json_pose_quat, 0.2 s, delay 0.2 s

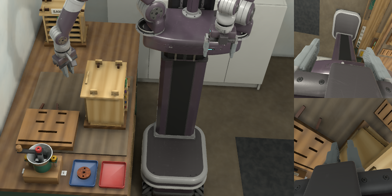R 212 -544 212, -10 4 -99, -74 66 11, 20. L 273 85 413, 0 0 -100, 0 -100 0, 94. Base. Camera 1536 -192 1457, -69 0 -72, -3 100 3
{"right": {"position": [0.212, -0.544, 0.212], "rotation": [0.039, 0.408, -0.911, -0.041], "gripper": 0.020}, "left": {"position": [0.273, 0.085, 0.413], "rotation": [0.000, 1.000, 0.000, 0.000], "gripper": 0.094}, "base": [0.000, 0.000, 0.000]}

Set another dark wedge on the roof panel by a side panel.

{"right": {"position": [0.225, -0.595, 0.102], "rotation": [-0.004, 0.160, -0.987, -0.010]}, "left": {"position": [0.273, 0.086, 0.413], "rotation": [-0.001, 1.000, 0.000, 0.000]}}
